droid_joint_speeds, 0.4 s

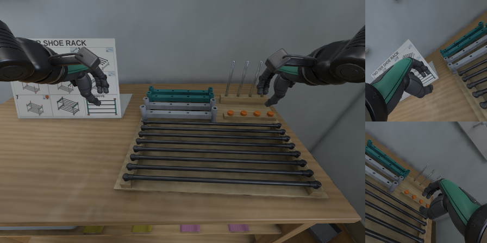R joints 74 64 -43 125 50 -81 50, 563 -232 178, 26 0 -97, 97 0 26, 30, tips 15 24 124, 24 69 125, 7 69 125, -10 40 66, -22 39 60. L joints 110 71 -82 125 56 -70 58, 564 229 181, 26 0 -97, -97 0 -26, 30, tips 15 -24 124, 24 -69 125, 6 -70 126, -10 -40 66, -22 -39 59. Torso joints 156. Base. Head 0 27. Camera 199 -1 403, 75 0 -66, 0 -100 0

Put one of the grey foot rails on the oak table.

[0.00, -0.01, 0.00, 0.00, -0.01, -0.01, 0.00, 0.69, 0.000, 0.000, 0.000, 0.000, 0.000, 0.000, 0.000, 0.000, 0.000, 0.000, 0.000, 0.000, 0.000, 0.000, 0.000, 0.00, 0.00, 0.00, -0.01, 0.00, 0.01, 0.00, 0.68, 0.000, 0.000, 0.000, 0.000, 0.000, 0.000, 0.000, 0.000, 0.000, 0.000, 0.000, 0.000, 0.000, 0.000, 0.000, 0.000, 0.052, -0.191, -0.002, 0.00, 0.00]
